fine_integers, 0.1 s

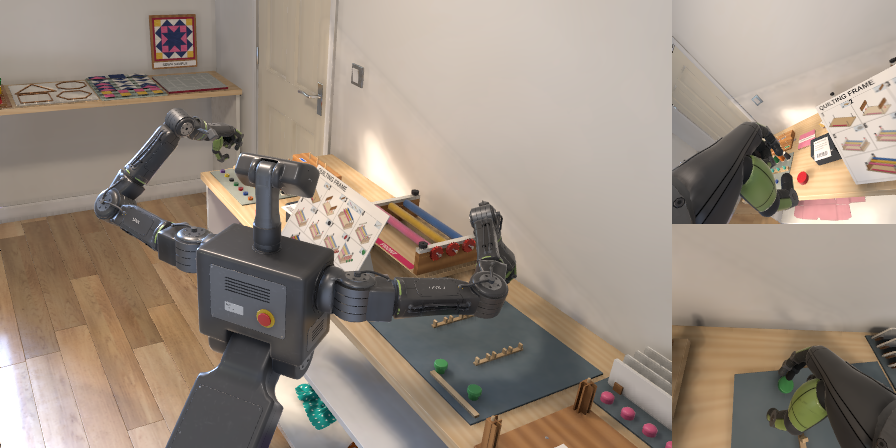R 565 -440 888, 11 27 -96, 34 -91 -22, 49, tips 15 15 124, 23 79 125, 7 79 125, -10 40 66, -22 39 60. L 440 359 1136, 40 -12 -91, -88 24 -42, 16, tips 17 -26 107, 17 -69 108, 6 -44 74, -10 -40 66, -22 -39 60. Base. Camera -1182 -676 1857, 83 35 -44, 41 -91 6
56511,-44005,88753,-28399,-4801,-2274,4923,1501,1460,12428,2337,7857,12518,668,7908,12487,-967,4016,6625,-2151,3907,5970,44037,35878,113633,-17221,22630,-4975,1558,1676,-2578,10660,1694,-6888,10806,644,-4385,7381,-994,-4036,6598,-2159,-3910,5988,0,0,0

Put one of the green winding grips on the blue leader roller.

56007,-46593,87045,-30172,-5983,-553,4945,1516,1501,12429,2346,7861,12563,666,7916,12487,-973,4093,6578,-2089,3937,5928,44022,35856,113625,-17217,22630,-4972,1564,1666,-2577,10660,1703,-6858,10821,645,-4386,7392,-1000,-3970,6574,-2060,-3905,5940,5,7,-1
